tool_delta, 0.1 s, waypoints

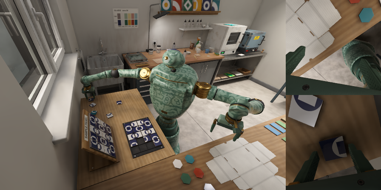R -525 816 1052, 1 100 0, -99 1 -14, 61. L 480 618 468, 0 100 0, -86 0 51, 110. Base. Camera 847, 1 59 81, 100 -2 0

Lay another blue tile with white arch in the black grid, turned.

R501499508499499500500 L499499500500500500500 B499500500
